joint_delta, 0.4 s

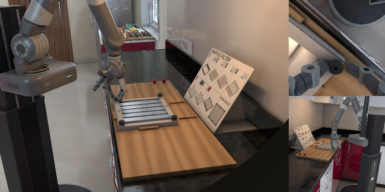R joints -15 26 37 137 -39 31 -99, 286 272 71, -4 1 -100, -98 20 4, 31, tips 0 -28 176, 30 125 157, 0 26 178, -30 121 160. Torso joints 814. Base. Camera 1110 -828 586, -48 80 -36, 86 50 -3

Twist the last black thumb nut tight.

R529518541494442529268489t500505500i500501500m500495500r500504496
